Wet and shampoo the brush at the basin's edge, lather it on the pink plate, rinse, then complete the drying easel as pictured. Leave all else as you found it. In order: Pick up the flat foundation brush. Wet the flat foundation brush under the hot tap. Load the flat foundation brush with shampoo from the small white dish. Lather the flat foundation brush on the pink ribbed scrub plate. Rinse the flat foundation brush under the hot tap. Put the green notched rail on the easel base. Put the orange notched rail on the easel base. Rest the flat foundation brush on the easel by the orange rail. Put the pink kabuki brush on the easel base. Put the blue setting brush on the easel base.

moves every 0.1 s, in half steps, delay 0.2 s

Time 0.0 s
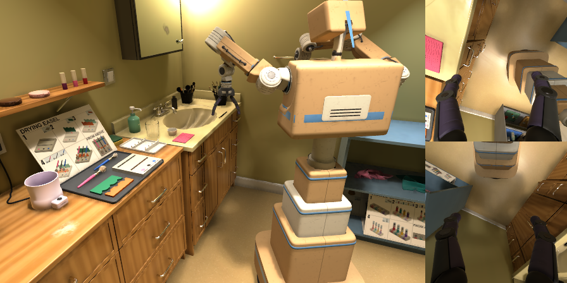C524 R619600629500600500400500490126t500426646i500574647e670522612 L518619623500600500600500509126t500575646i500426647e507520576

R504498498 L502496498
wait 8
R504498496500496500500t500501500i500499500 Lt500499500i500501500
R518498495500478500500t500512500i500488500e510486495 Lt500488500i500512500
R531498492498460498500e521474492
R539500491498450496500t500511499i500489499e524476494 Lt500489500i500511500
R539500491498448496500t500507499i500490499e522484498 Lt500493500i500511500
R537500491498450496500t500506500i500489500e522486498 Lt500494500i500511500
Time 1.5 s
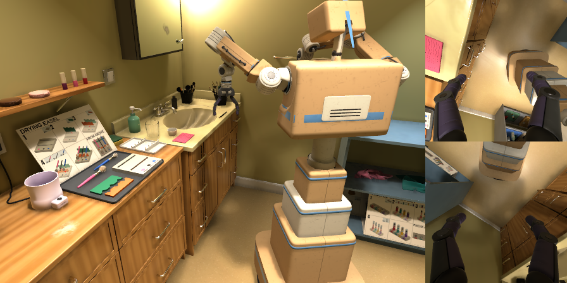C524 R624600628502600499406501465107t500438646i500562647e674517611 L518619623500600500600500509108t500563646i500438647e507520576

R537500489498448496500t500505500i500488500 Lt500495500i500511500
R537500489496448496500t500506500i500488499 Lt500494500i500511500
R539500491496448496500t500507500i500488495 Lt500493500i500511500
R539498491498450496500t500508500i500488490 Lt500493500i500511500
R539498489498450496500t500508500i500487485 Lt500492500i500511500
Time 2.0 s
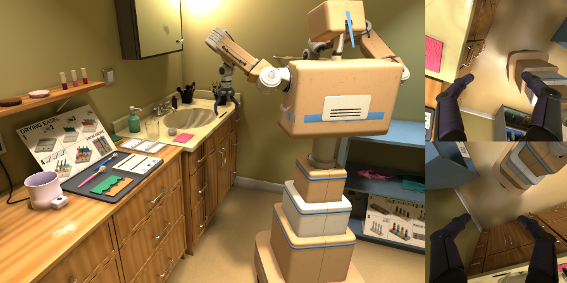C524 R633601626506600498434502425081t500447646i500544645e681514611 L518619623500600500600500509083t500553646i500454647e507520576

R537500489498450496500t500508497i500489488 Lt500492500i500512500
R537500491498450496500t500508494i500489493 Lt500492500i500512500
R537500491498450496500t500508491i500490498 Lt500492500i500512500
R537500491498448496500t500512487i500489499e517484489 Lt500491500i500512500
R537500491498450496500t500511490i500495500e517484489 Lt500488500i500506500
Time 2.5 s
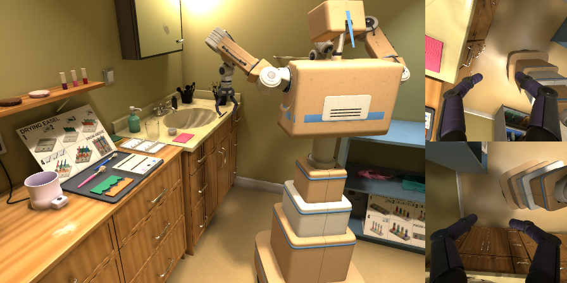C524 R643601624509600500477502403050t500460640i500526631e688510610 L518619623500600500600500509055t500541646i500470647e507520576

R535500489498454496500t500509493i500495500e517488493 Lt500488500i500505500
R523498492498470498500t500506497e510494495 Lt500487500
Rt500505499 Lt500497499i500508498
Rt500505500 Lt500489496i500519493
Ri500499499 Lt500495498i500506498
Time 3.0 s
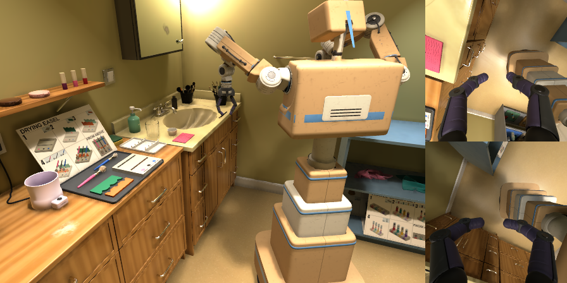C524 R650602622511599501509500400028t500474630i500519630e692507607 L518619623500600500600500509029t500525646i500479647e507520576

Rt500507498i500492496 Lt500489498i500510497
Rt500504500i500499500 Lt500502502i500489504
R504498498t500502499i500497499 L504496496i500490503
R506496496t500499501i500504502 L506494496
Rt500501501
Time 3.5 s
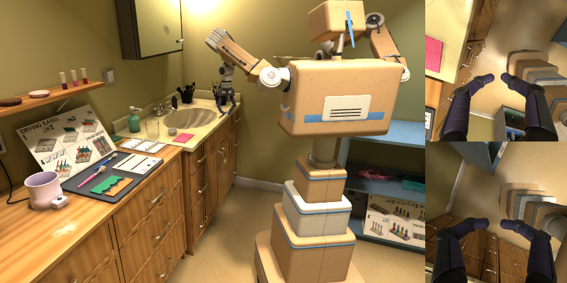C524 R650602622511599501509500400018t500481629i500515629e691507607 L518619623500600500600500509020t500520645i500484646e507520576

hold
hold
hold
L500494496502498500500
L494492496502494500500
L484488495504488502500
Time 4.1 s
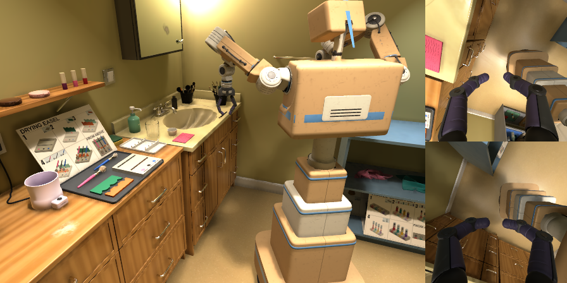C524 R650602622511599501508500400020t500481630i500518630e692507607 L518619622500600500600500509026t500522646i500479646e506520575

L475484494506482502500
L469482490508476499500e488496471
L465480487508470497500e485496465
L461480485510466497500e481500457
L461482483512462497500e478506454
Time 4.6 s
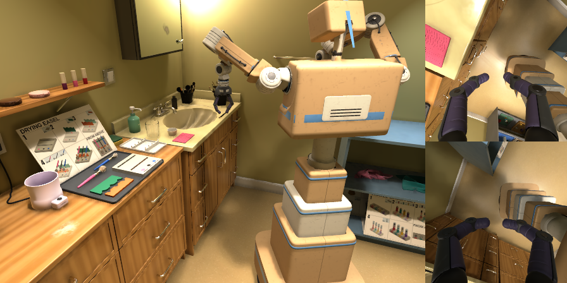C524 R650602622511599501509500400020t500481630i500518630e692507607 L511616621500600505597498526026t500522646i500479646e502519567

L462484479512456493500e476512448
L464488477511454489500e473520442
L470494476513452487500e473528442
L478502478513452483500e474536444
L490508481512452479500e474546448
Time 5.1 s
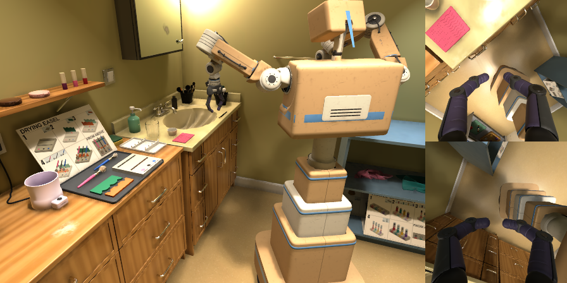C524 R650602622511599501509500400020t500481630i500518630e692507607 L500612617504598517579486560026t500522646i500479646e495524551

L503516488510452475500
L516522497510454471500
L533524506508460467500e480572475
L549524516505462465500e481580487
L566522527505466463500e484584499
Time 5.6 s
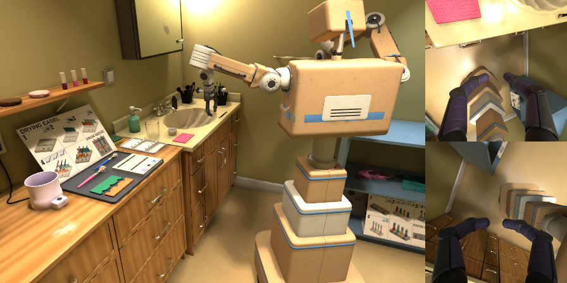C524 R650602622511599501509500400020t500481630i500518630e692507607 L501617615516594531540465585026t500522646i500479646e489540539

L579516536503474464500e487582517
L592508545501480464500
L602500550499484466500e498570550
L610490552498490470500e503558564
L618480553496496474500e510544577
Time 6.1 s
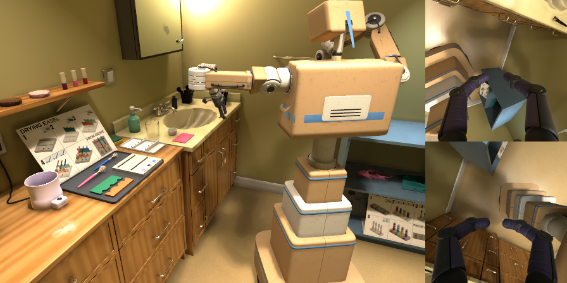C524 R650602622511599501508500400020t500481630i500518630e692507607 L521622625538584540502456590026t500522646i500479646e486560545

L616468547497500482500e515522585
L614460543495502486500e521508591
L607456536495504492500e525490586
L600456528498504498500e528474584
L590454523498502504500e534462584
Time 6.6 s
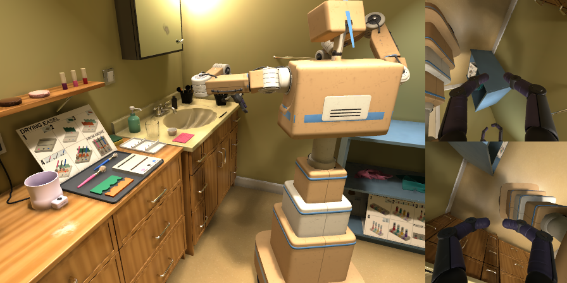C524 R650602622511599501509500400020t500481630i500518630e692507607 L552615638552577537492461592026t500522646i500479646e491565568

Re496502502 L575456516499502510500e538450575
Re500502502 L563458513501500514500e541438565
L551460510503498518500e542432555
L537462509504496520500e544428545
L525464510506494522500e543428535
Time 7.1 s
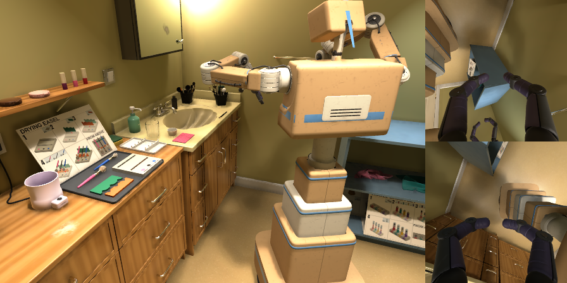C524 R650602622511599501508500400020t500481630i500518630e692507607 L573605644546581536496462592026t500522646i500479646e501551586

L515466511508492521500e542430525
L507468510510492519500e539436515
L501466508510490519500e539438509
L497468508509490517500e536442503
L495472508509490515500e534450501
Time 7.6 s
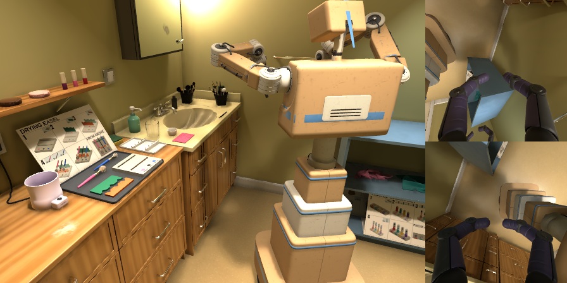C524 R650602622511599501509500400020t500481630i500518630e692507607 L577596647528586544498455589026t500522646i500479646e512532592

L492474507509490513500e530458500
L492478505507492512500e524466498
L494482504507494510500e520476498
L496486502504496506500e514484499
hold
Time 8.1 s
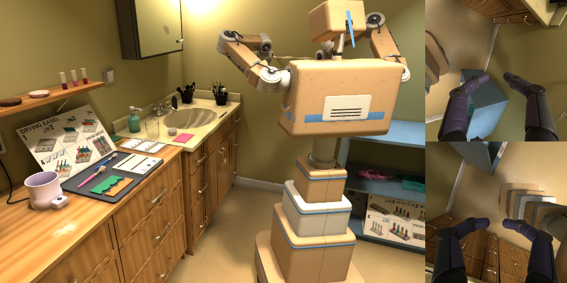C524 R650602622511599501508500400020t500481630i500518630e692507607 L574590650513584552496448585026t500522646i500479646e519521591

hold
hold
hold
B501500501
B504500504
B509500511
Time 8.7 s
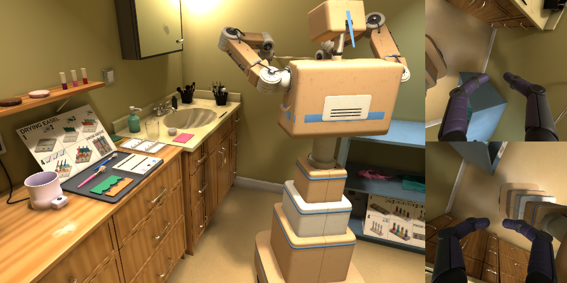C524 R650602622511599501509500400020t500481630i500518630e692507607 L573589650511584553496447585026t500522646i500479646e519520590

B515500518
B521500524
B526500530
B531500536
B535500541
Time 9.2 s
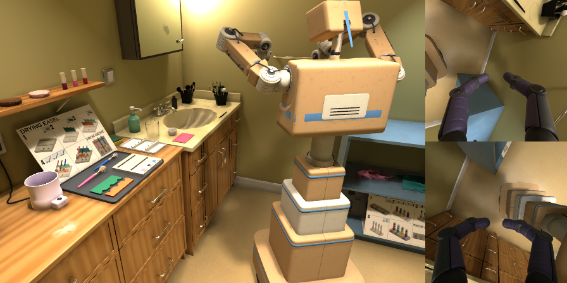C524 R645602631511599502515500401020t500481630i500518630e686507621 L566589654507584554491447584026t500522646i500479646e515520591

B538500545
B540500547
B544501550
B544501551
B544501551
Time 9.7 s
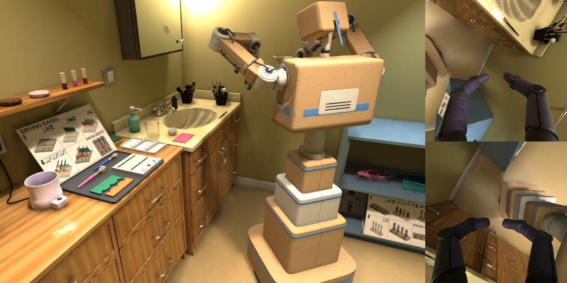C524 R627601652510599504531500405020t500481630i500518630e668507650 L546589662498584554477447582026t500522646i500479646e505520592

B544501551
B542501549
L502496498 B539500545
B537500543
B533500538
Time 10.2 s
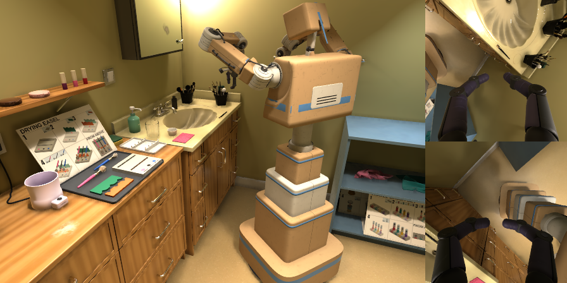C524 R603602673510599505548500412020t500481630i500518630e644507678 L521589668488584553462447576026t500522646i500479646e495520590

B528500532
B523500527
B518500521
B511500513
B505500506
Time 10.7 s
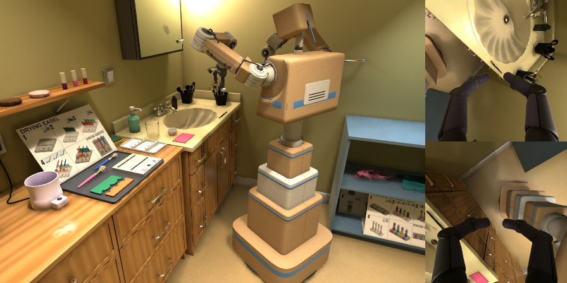C524 R585602684509599507559500419020t500481630i500518630e627507693 L504589668482584551453447570026t500522646i500479646e488520589

B503499504
B507496509
B513493516
B519489524
B524486531
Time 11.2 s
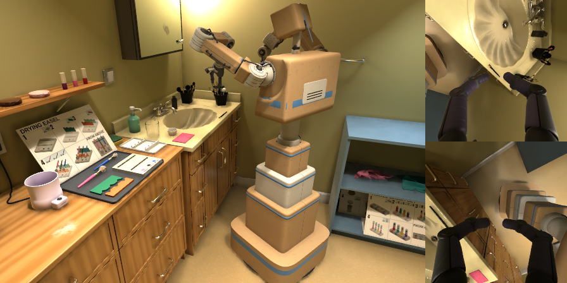C524 R581601686508599507562501421020t500482630i500518630e622507699 L501588668480584551451447569026t500522646i500479646e488520589

L504498500500500502500 B530484537
B535481544
B538480548
B541479551
L502496500 B543477553
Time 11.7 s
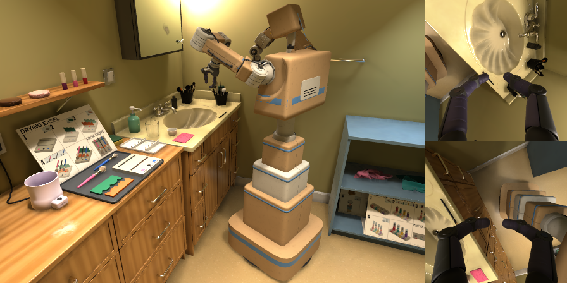C524 R566602700508599508572500430020t500482630i500518630e605507719 L490589671473584547442446561026t500522646i500479646e488520591

B544476555
B544477555
B543478553
B542478551
B538480547
